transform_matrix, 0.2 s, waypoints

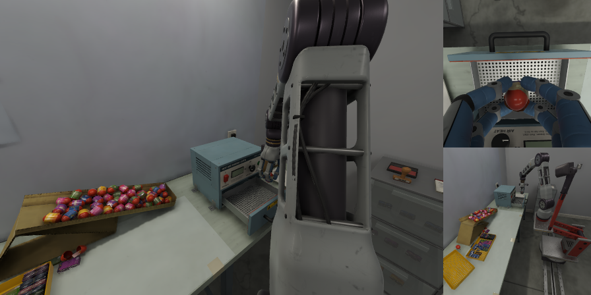R 645 -398 209, -1 1 -100, 0 100 1, 10, tips 19 -13 145, 18 13 145, -18 12 145, -18 -13 145. Base. Camera 309 133 592, 72 -57 -38, -62 -78 0
matrix: -1.000 0.002 -0.012 0.645 0.002 1.000 0.006 -0.398 0.012 0.006 -1.000 0.209; gripper: 0.010; thumb: 0.019 -0.013 0.145; index: 0.018 0.013 0.145; middle: -0.018 0.012 0.145; ring: -0.018 -0.013 0.145
base: 0.000 0.000 0.000

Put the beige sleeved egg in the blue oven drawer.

matrix: -1.000 0.001 -0.013 0.660 0.001 1.000 0.007 -0.396 0.013 0.007 -1.000 0.193; gripper: 0.000; thumb: 0.018 -0.009 0.143; index: 0.018 0.004 0.142; middle: -0.017 0.004 0.141; ring: -0.017 -0.005 0.142
